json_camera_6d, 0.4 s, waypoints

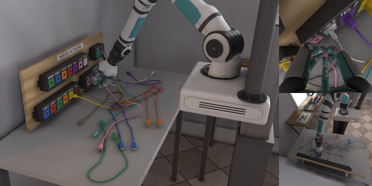R -217 -53 1653, -54 67 51, 78 63 -2, 16, tips 0 -19 145, 12 -4 146, 9 12 144, -9 12 144, -13 -5 146. Base. Camera 707, 3 -91 -41
{"arm": {"position": [-0.217, -0.053, 1.653], "rotation": [0.334, -0.385, 0.860, 0.775, 0.632, -0.018], "gripper": 0.016, "thumb": [0.000, -0.019, 0.145], "index": [0.012, -0.004, 0.146], "middle": [0.009, 0.012, 0.144], "ring": [-0.009, 0.012, 0.144], "little": [-0.013, -0.005, 0.146]}, "base": [0.000, 0.000, 0.000]}

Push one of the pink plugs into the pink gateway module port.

{"arm": {"position": [-0.220, -0.054, 1.654], "rotation": [0.335, -0.385, 0.860, 0.773, 0.634, -0.018], "gripper": 0.020, "thumb": [0.000, 0.009, 0.125], "index": [-0.027, 0.009, 0.107], "middle": [-0.015, -0.020, 0.111], "ring": [0.013, -0.017, 0.113], "little": [0.026, 0.008, 0.107]}, "base": [0.000, 0.000, 0.000]}
